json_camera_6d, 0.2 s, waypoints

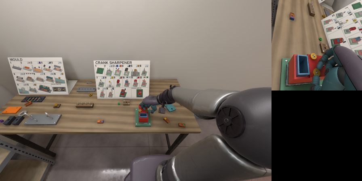R 70 130 645, -9 73 68, -86 -39 31, 6, tips 17 32 106, 18 61 107, 7 45 63, -10 42 56, -22 42 51. Base. Head 0 45. Camera 1417, 0 -71 -71
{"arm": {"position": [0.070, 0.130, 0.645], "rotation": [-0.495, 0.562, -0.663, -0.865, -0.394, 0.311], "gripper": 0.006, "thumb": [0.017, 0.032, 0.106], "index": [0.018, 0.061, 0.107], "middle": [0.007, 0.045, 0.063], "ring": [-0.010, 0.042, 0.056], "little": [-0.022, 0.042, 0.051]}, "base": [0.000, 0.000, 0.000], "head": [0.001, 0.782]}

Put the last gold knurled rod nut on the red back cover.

{"arm": {"position": [0.068, 0.130, 0.644], "rotation": [-0.311, 0.628, -0.713, -0.946, -0.275, 0.171], "gripper": 0.005, "thumb": [0.016, 0.032, 0.106], "index": [0.018, 0.060, 0.107], "middle": [0.007, 0.045, 0.063], "ring": [-0.010, 0.043, 0.056], "little": [-0.022, 0.042, 0.051]}, "base": [0.000, 0.000, 0.000], "head": [0.001, 0.782]}
